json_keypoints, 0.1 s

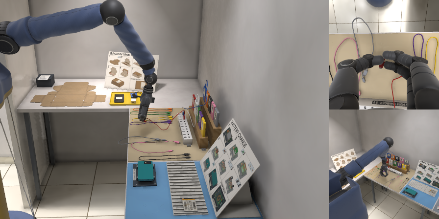R 206 -905 91, -8 20 -98, 100 1 -8, 0, tips 0 -12 159, 15 5 158, -15 10 161. Base. Camera -1655 -1013 1012, 91 -1 -42, 0 -100 3
{"arm": {"points": [216.2, -928.3, 207.8, 196.2, -904.6, 91.4, 216.1, -904.5, 89.7], "thumb": [0.0, -12.4, 159.0], "index": [15.2, 5.4, 158.1], "middle": [-15.2, 10.4, 160.8]}, "base": [0.0, 0.0, 0.000]}

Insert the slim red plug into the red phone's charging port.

{"arm": {"points": [230.9, -943.6, 223.3, 215.0, -932.7, 104.5, 233.5, -925.1, 104.3], "thumb": [0.0, -4.9, 154.4], "index": [15.2, 4.3, 157.6], "middle": [-15.2, 2.8, 156.8]}}
